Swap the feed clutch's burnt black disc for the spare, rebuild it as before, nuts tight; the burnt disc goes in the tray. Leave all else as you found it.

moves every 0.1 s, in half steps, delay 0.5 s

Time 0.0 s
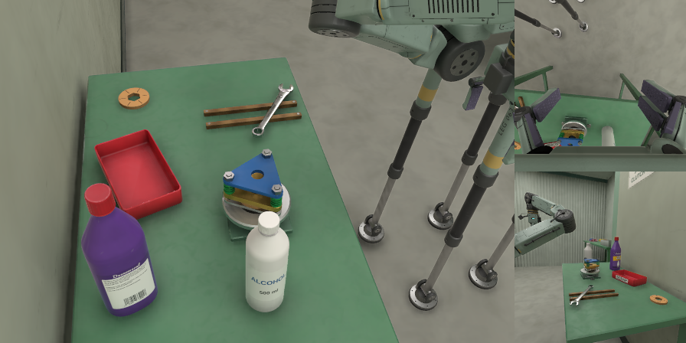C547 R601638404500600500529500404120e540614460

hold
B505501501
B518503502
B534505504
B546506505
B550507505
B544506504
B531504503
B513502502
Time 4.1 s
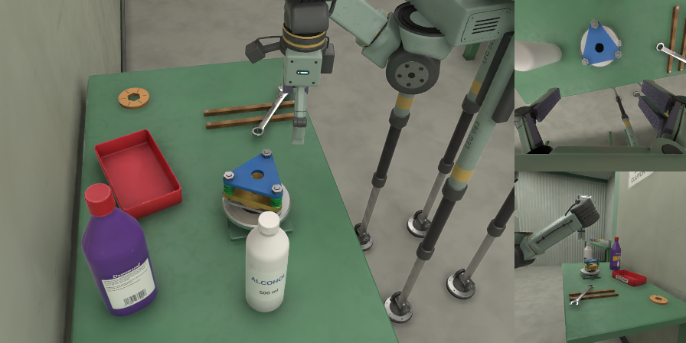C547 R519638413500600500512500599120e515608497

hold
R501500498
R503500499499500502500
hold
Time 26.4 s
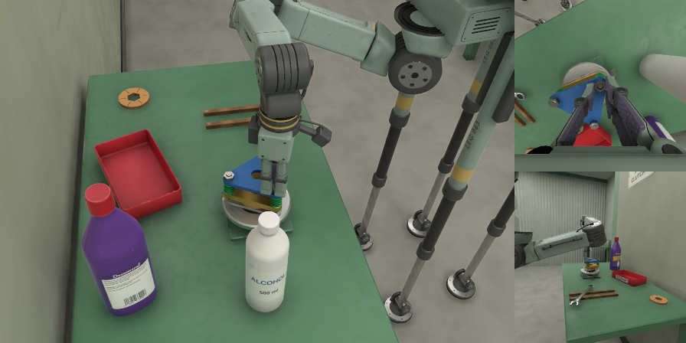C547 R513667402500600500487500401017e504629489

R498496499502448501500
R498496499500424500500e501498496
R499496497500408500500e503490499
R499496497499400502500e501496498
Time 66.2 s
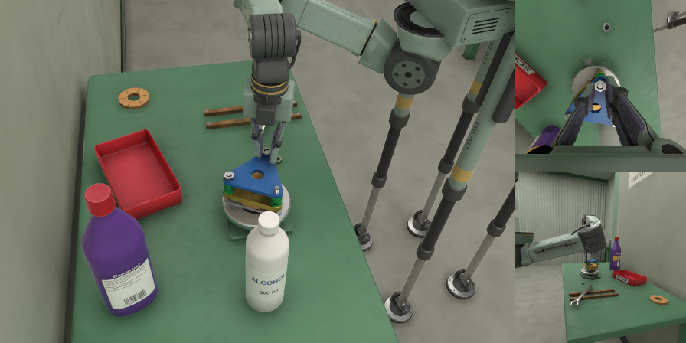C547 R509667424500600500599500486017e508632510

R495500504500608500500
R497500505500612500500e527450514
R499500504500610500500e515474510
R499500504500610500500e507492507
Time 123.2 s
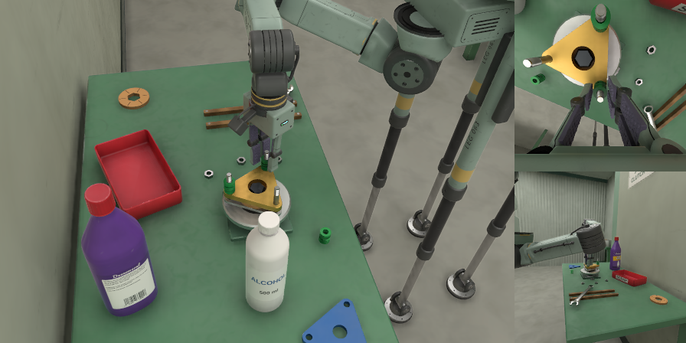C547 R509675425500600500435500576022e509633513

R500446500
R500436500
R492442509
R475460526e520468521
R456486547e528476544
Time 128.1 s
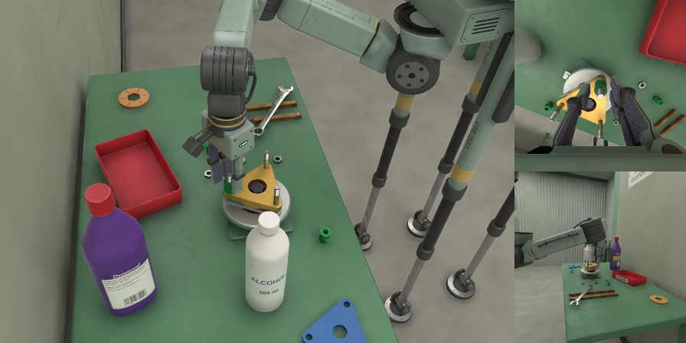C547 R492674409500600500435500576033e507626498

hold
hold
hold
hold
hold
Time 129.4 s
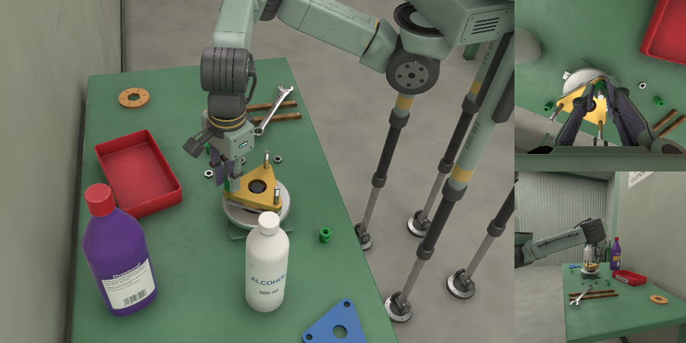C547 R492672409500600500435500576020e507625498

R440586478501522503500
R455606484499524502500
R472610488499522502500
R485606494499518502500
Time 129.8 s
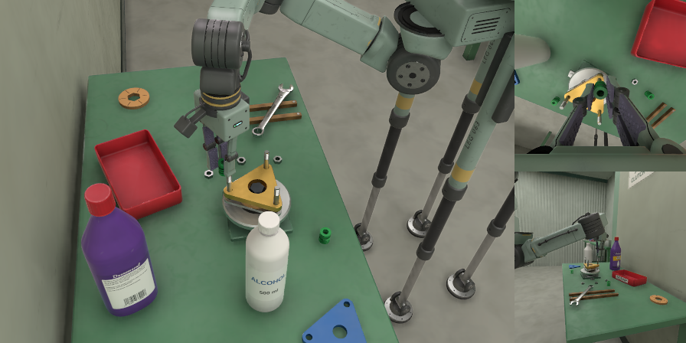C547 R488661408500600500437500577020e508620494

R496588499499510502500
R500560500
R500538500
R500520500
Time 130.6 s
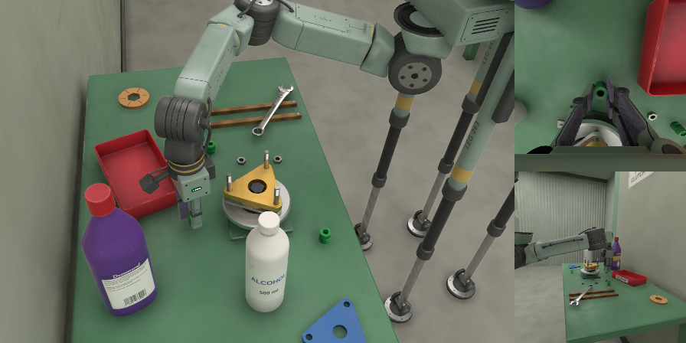C547 R474694403500600500456500590020e502635489

hold
R500502500500502500540
R500500500500502500540
R500498500500500500540
R500492500500500500540
R500476500500500500540
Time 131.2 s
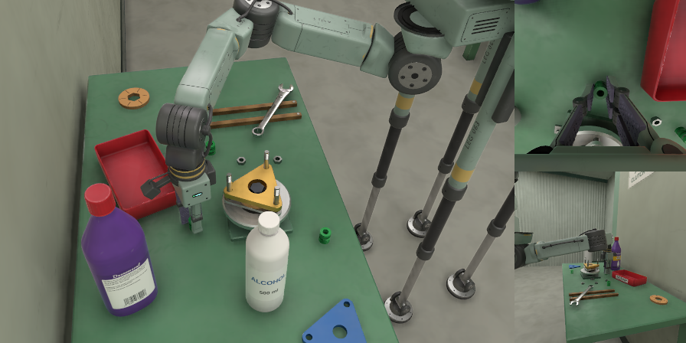C547 R474696403500600500456500590020e502636489

R500458500500498500540
R502438501500496500540
R504426501500494500540
R513414502500490500540
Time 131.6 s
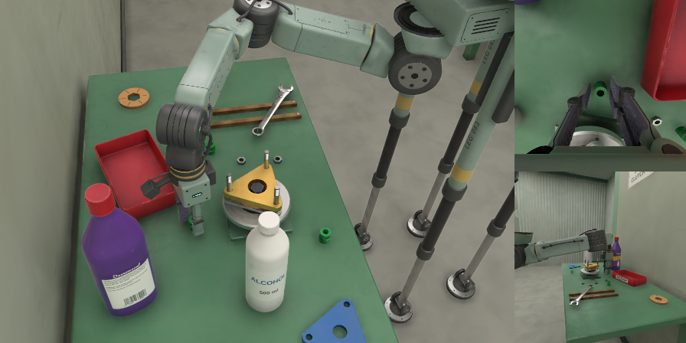C547 R474696403500600500457500590036e502636489

R522410503500488500540
R536410508500486500500
R551422511501486498500
R570440514501486498500e512474521
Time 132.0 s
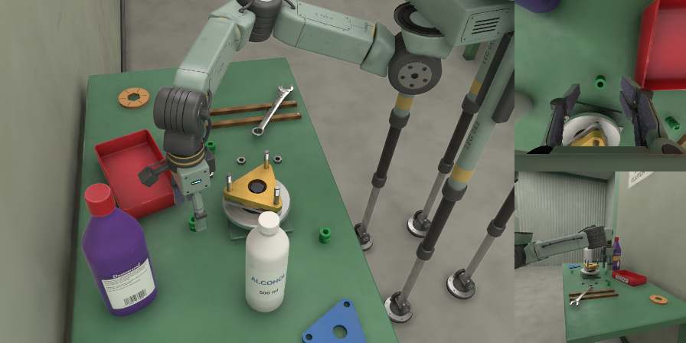C547 R474686403500600500455500589072e503632489

R585460517501486498500
R591490519500484500500
R591514519500486500500
R573536514501490498500
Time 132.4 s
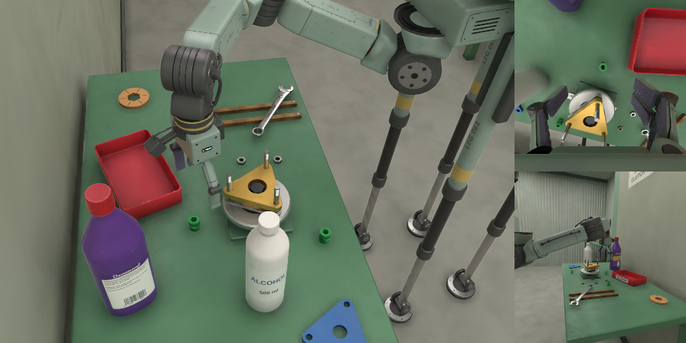C547 R480668404500600499448500585107e506624489

R557550512501492498500
R530556506
R511560502499498497500
R500560500
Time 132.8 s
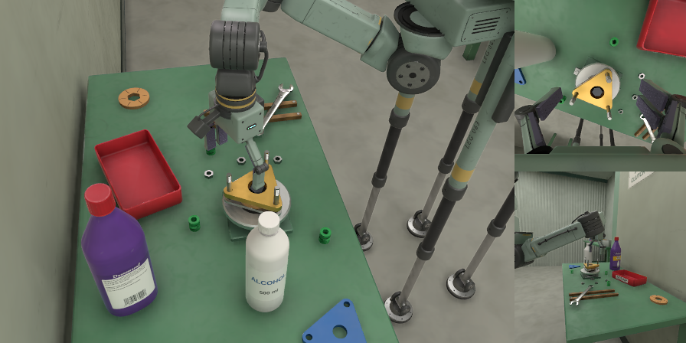C547 R497662408499600500439500579116e509619495

R500560500
R500554500
R500544500
R500530500
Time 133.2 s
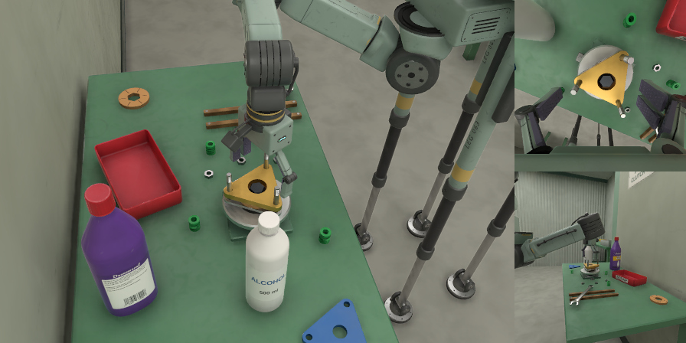C547 R507672410499600500435500576116e509621499

R500516500
R500506500
R500502500
hold
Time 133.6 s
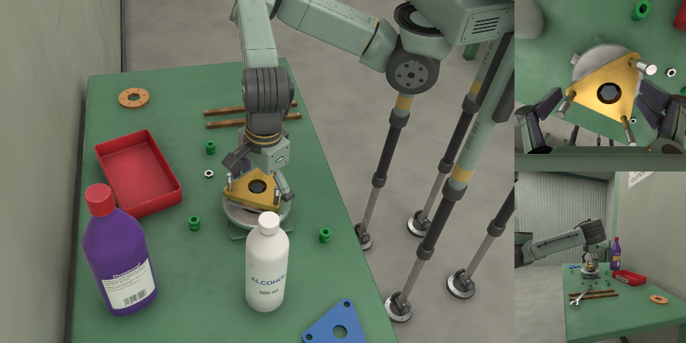C547 R507684410500600500435500576116e507627500

hold
R500500500500500500479
hold
hold
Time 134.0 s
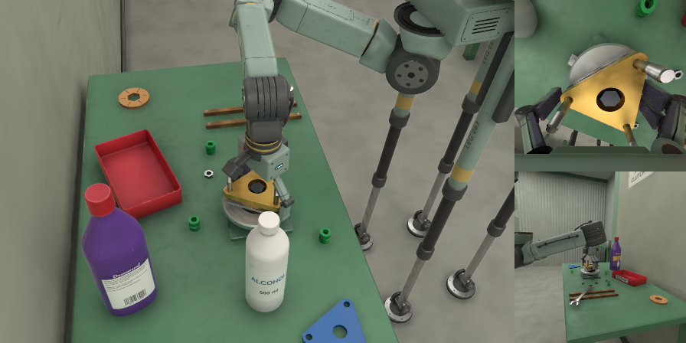C547 R507687410500600500435500576116e506629500

hold
hold
hold
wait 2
R499490502
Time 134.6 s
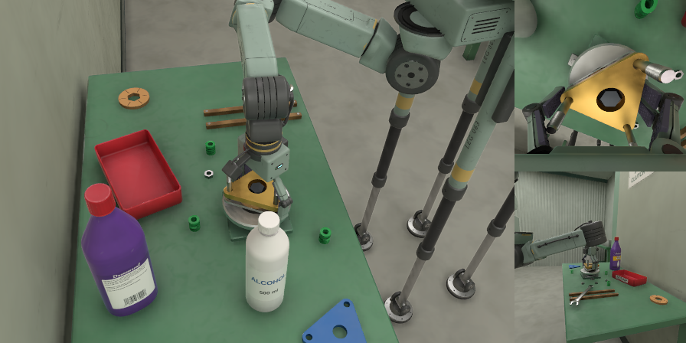C547 R507687409500600500435500576105e506629500

R499468502
R500444500
R501428498
R500422500
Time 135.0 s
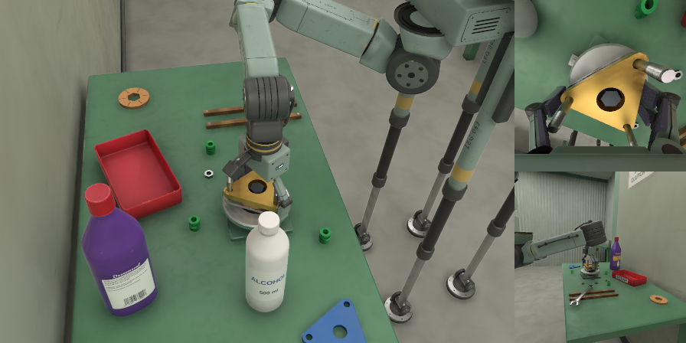C547 R507687409500600500435500576105e506629500

R500422500e510472492
R496430517
R486442541502498501500
R475458572502496501500
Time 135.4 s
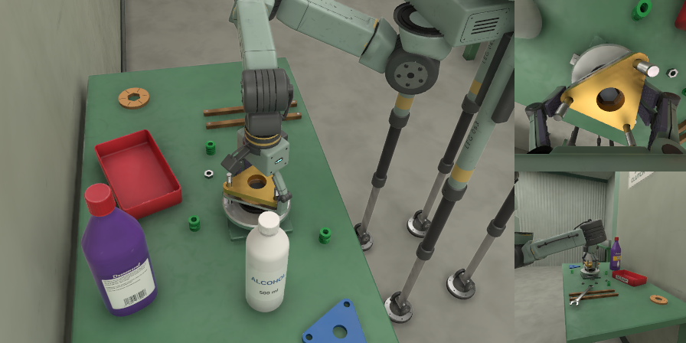C547 R507682410501600499435501576104e507626500

R468476592500494500500
R465490604500494500500
R464498606502492501500
R464502609503492499500
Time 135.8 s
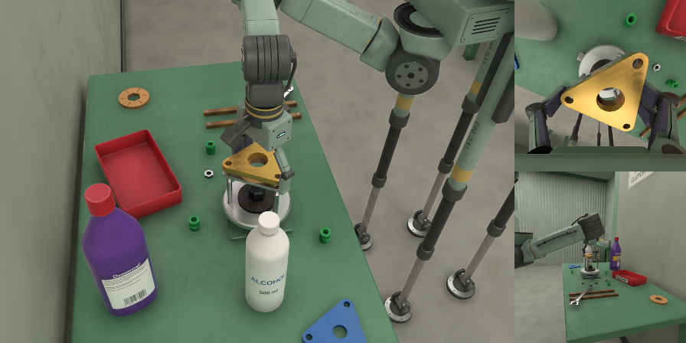C547 R507667411500600500435501576104e509621500

R465506607503494499500
R464510606502494501500e551508578
R464514606502492501500e556504575
R465514604502492501500e558498567
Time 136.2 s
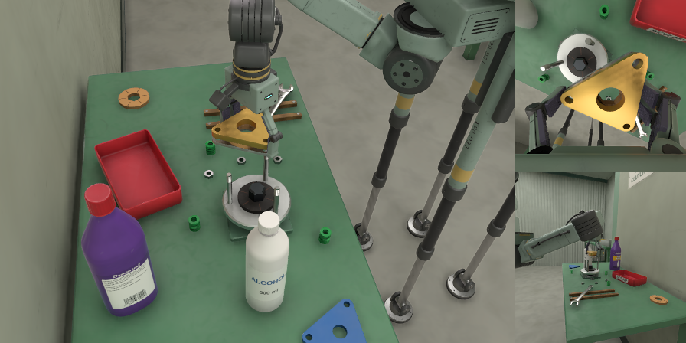C547 R501662428500600499432501573104e514622516

R466516603502494501500e560496561
R465520604502494501500e555506555
R465524604500494500500e550520551
R465528604500494500500e553506543
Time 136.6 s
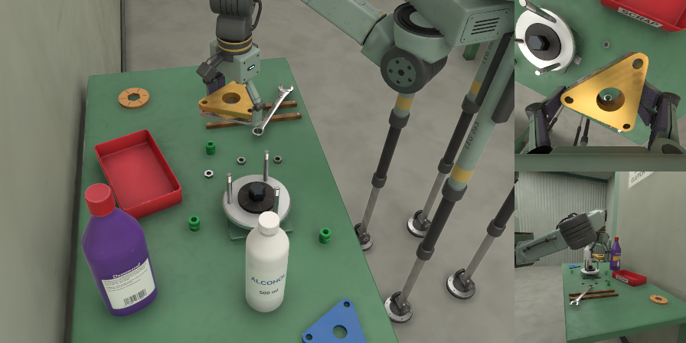C547 R493664451500600500428500570104e522627533

R467528601502494501500e548502536
R467532601503492502500e541514533
R466538596502492501500e531528529
R467548594502494501500
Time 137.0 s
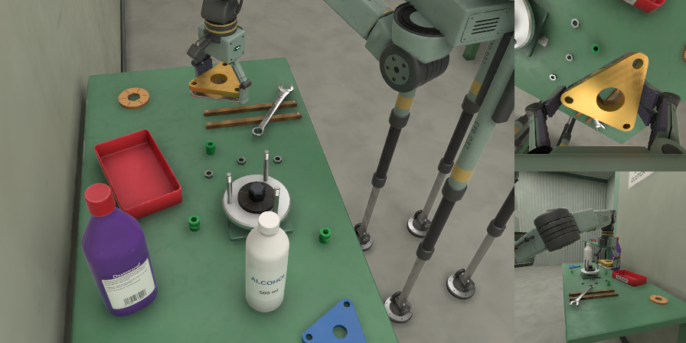C547 R486668473500600500425500566104e534628546

R471554589502494501500
R475564575502494501500
R482570551
R488568528502496501500
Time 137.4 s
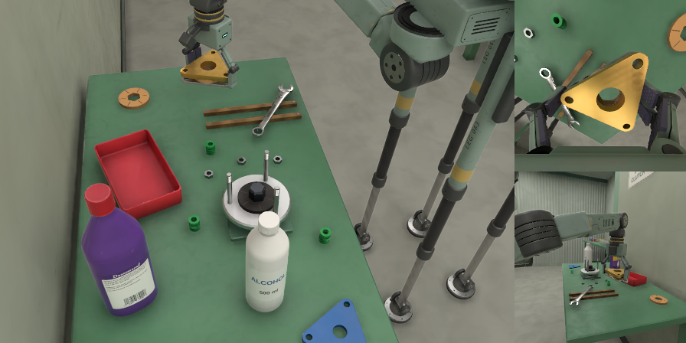C547 R479676494500600500421500562104e543632555

R495550511
R499530502
R501514498
hold
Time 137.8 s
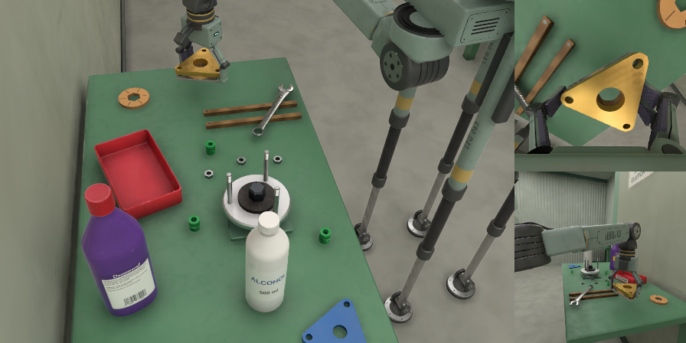C547 R472688513501600500418501558104e548640560

R501500498
hold
hold
R501502498500500500512
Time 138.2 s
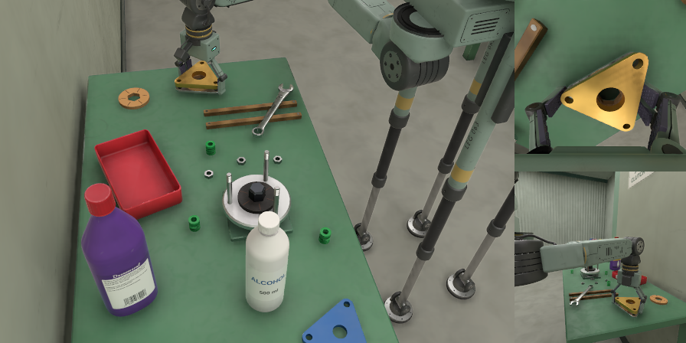C547 R471700517501600500417500556104e549646561

hold
R500500500
R500496500
R500486500
R500474500
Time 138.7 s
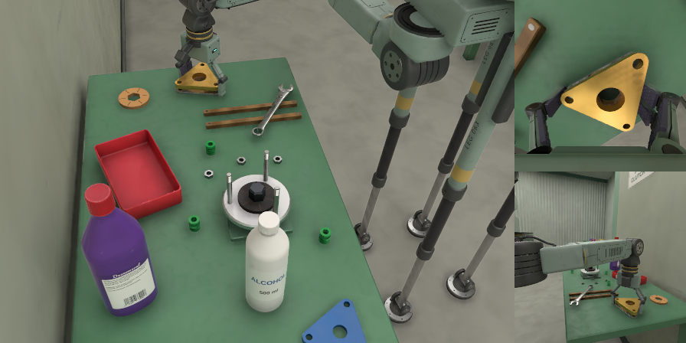C547 R471701517500600500417500556105e549646561

R500464500
R499456497
R505442486
R510430468
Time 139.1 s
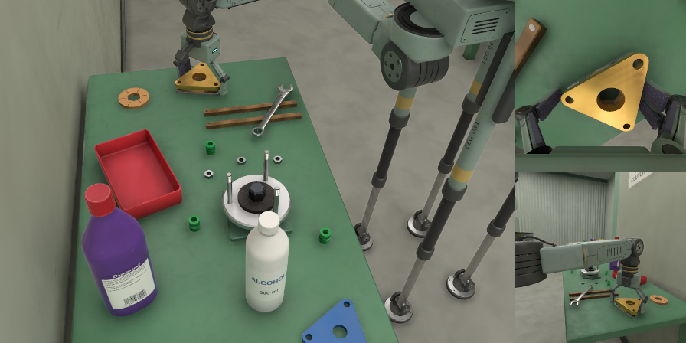C547 R471700517500600500417500556117e549646561

R518426445500498500500
R524434427500496500500
R528442413500496500500
R529452408
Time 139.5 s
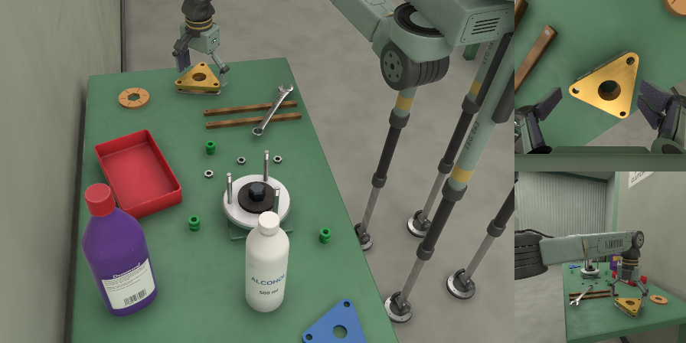C547 R471693516500600500417500556117e549643561

R532458401500496500500
R532466403
R533468399498496499500
R533472399498496499500
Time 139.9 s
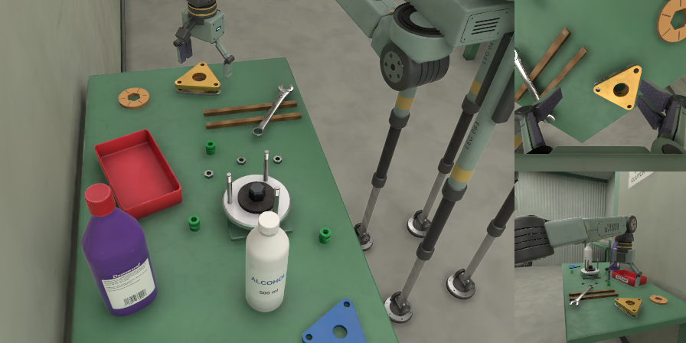C547 R475678504500600500416500555117e547635558

R531474398498496499500
R533478399
R534480397498496499500
R534482397
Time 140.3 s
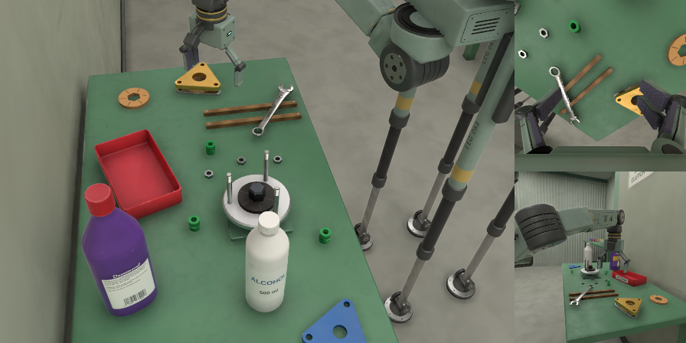C547 R482670484500600501415499553117e541627551

R532486396500496500500e456480433
R532488396e444506430
R532492396498496499500e443510424
R535496396498496499500e455496421
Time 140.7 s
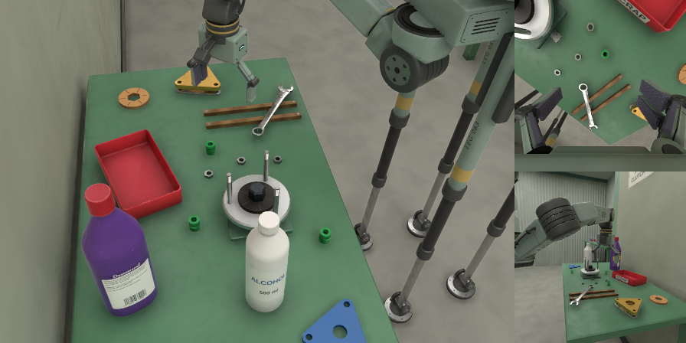C547 R489664462500600500414500551117e532621541

R535502396500496500500e463490416
R533508399499496502500e457514415
R528522410e458526423
R523536431
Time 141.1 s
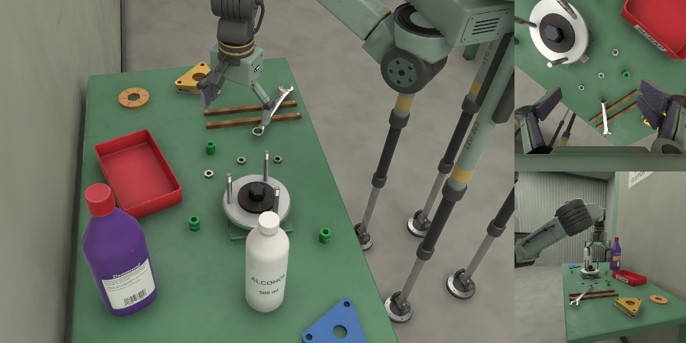C547 R496661441500600501413500549117e523617527

R513546460
R503550488
R500552500
R499550502
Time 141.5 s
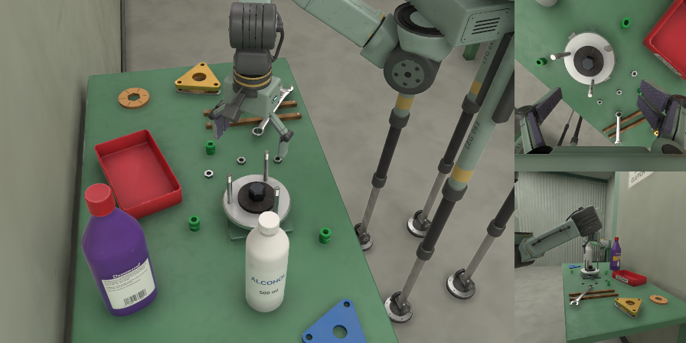C547 R503662419500600501411500546117e513618509

R500548500
R500550500
R500546500
R500538500
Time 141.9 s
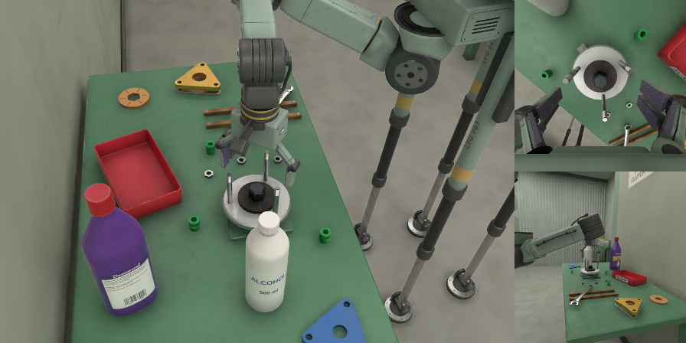C547 R505672412500600501411500546117e509622501

R502526501
R499516502
hold
hold
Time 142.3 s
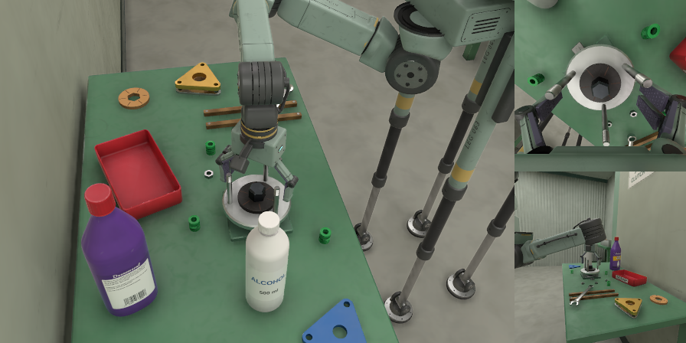C547 R505683412500600500411500546117e507626502

hold
R500500500500498500460
R500500500500498500460
R500500500500500500460
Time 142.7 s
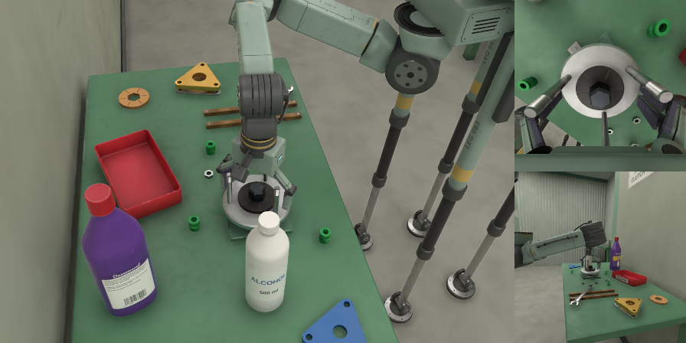C547 R505688412500600500411500546117e506629502

R501500498500500500460
R501500498500500500466
R500500500
hold
hold
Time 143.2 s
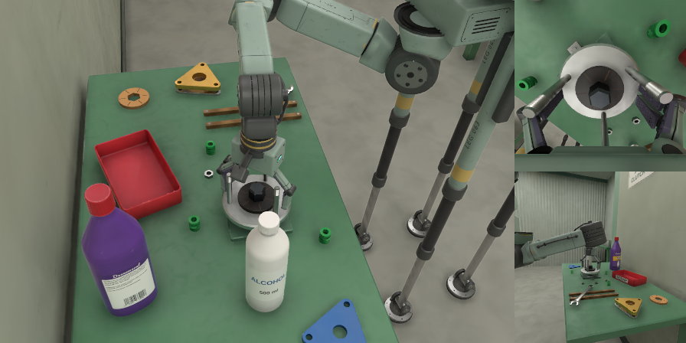C547 R505688412500600500411500546111e506629503

hold
hold
R500490500500500500504
R500474500
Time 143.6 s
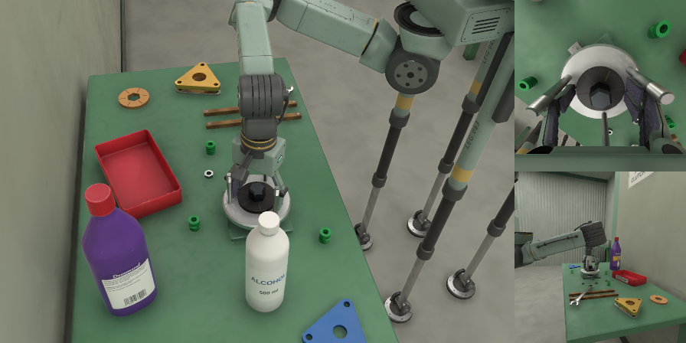C547 R505688412500600500411500546077e506629502

R500458500
R500448500
R500444500
R500444500
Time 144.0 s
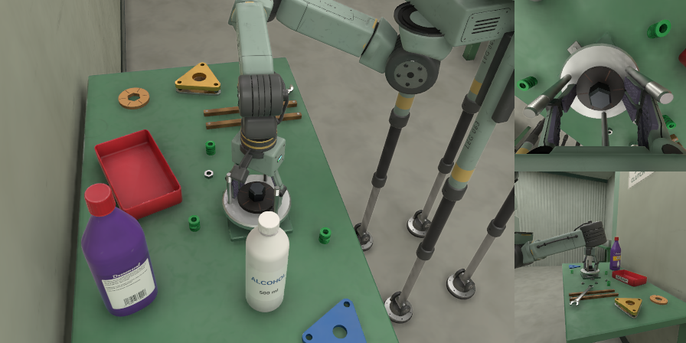C547 R505688412500600500411500546076e506629503

R500442500
R500444500
R485448504
R462456513501502498500
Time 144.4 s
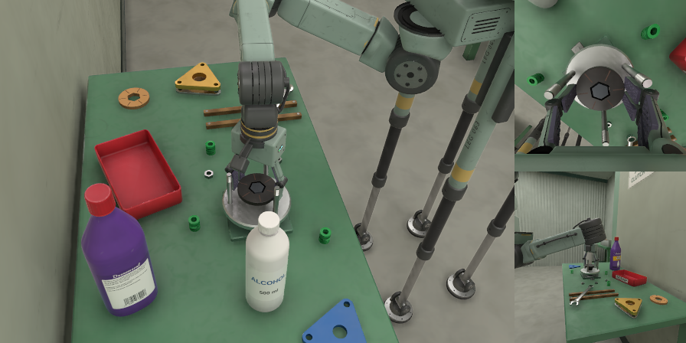C547 R505680412500600500411500546076e508626502

R433470524501504498500
R414488530500506500500
R403502535499508502500
R402512537499508502500
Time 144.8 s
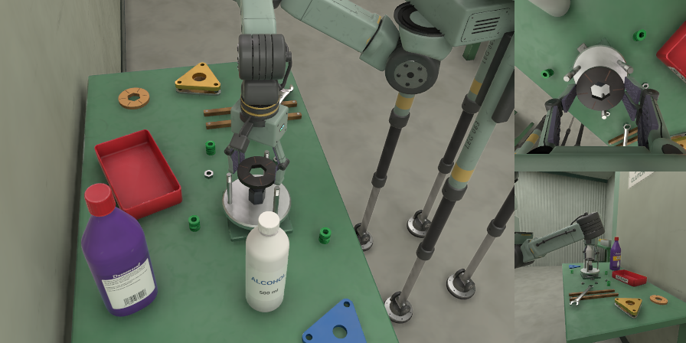C547 R505668412500600500411500546076e509620502

R400518536502506501500
R399524535502506501500
R402528533501506503500
R407534533499508502500
